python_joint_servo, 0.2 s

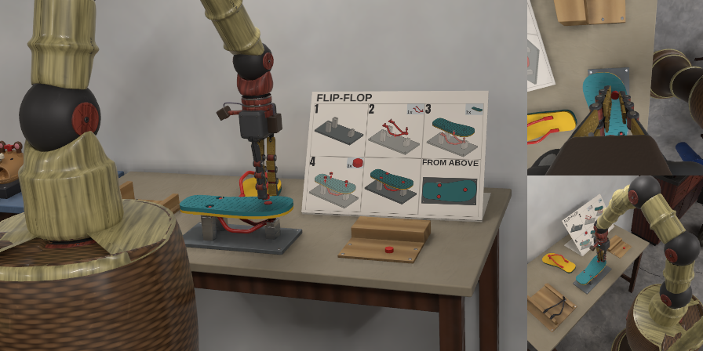R joints 32 15 38 95 -1 33 77, 472 -275 132, -1 -1 -100, -95 31 0, 15. Torso joints 267. Camera -1309 -463 723, 95 10 -30, 8 -99 -8
arm.servo_j([0.554, 0.253, 0.663, 1.655, -0.013, 0.569, 1.340])
arm.gripper.move(0.015)
torso.move(0.267)

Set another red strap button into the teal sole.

arm.servo_j([0.464, 0.228, 0.676, 1.689, 0.004, 0.549, 1.414])
arm.gripper.move(0.008)
